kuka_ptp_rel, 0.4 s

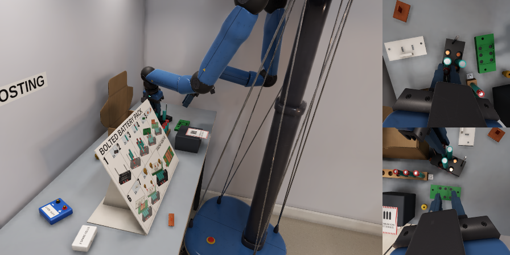R joints -30 -14 116 0 -77 0, 396 -37 133, 37 21 -91, 49 -87 0, 26. L joints -13 19 70 21 -85 -84, 533 29 84, -2 -36 -93, -99 10 -2, 17. Torso joints 804. Base. Camera -169 1193 652, 35 -83 -44, -90 -43 10

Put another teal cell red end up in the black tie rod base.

L: PTP_REL {A1 0.00, A2 0.37, A3 -1.61, A4 0.04, A5 1.15, A6 -0.44}
L: GRIP(12.2)
